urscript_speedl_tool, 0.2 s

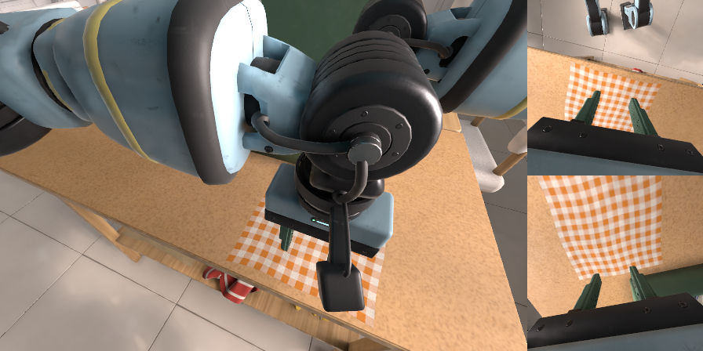R 136 282 284, 0 100 0, -92 -1 39, 51. L 60 282 123, 0 100 -1, -92 0 38, 51. Base. Head 0 48. Camera 392, 0 74 67, 100 0 0

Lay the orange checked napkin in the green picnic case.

speedl(in_tool([-0.017, 0.002, 0.142, 0.00, 0.00, 0.00]), a=5) # right
rq_move(137) # right
speedl(in_tool([-0.017, 0.011, 0.143, 0.00, 0.00, -0.02]), a=5) # left
rq_move(137) # left
set_base([0.000, 0.000, 0.00])
set_head([0.00, 0.00])
